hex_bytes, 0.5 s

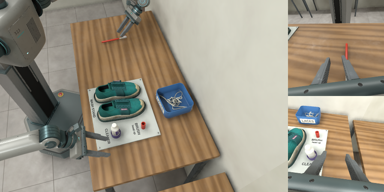R -162 955 379, 69 71 13, 19 0 -98, 66. L -153 1030 1225, -61 70 -36, -50 1 87, 40. Base. Camera 1114, 1 83 56, 100 -1 0

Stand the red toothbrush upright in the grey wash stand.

8008008008008008007CB7AF9208486C37FC928B0C800800800
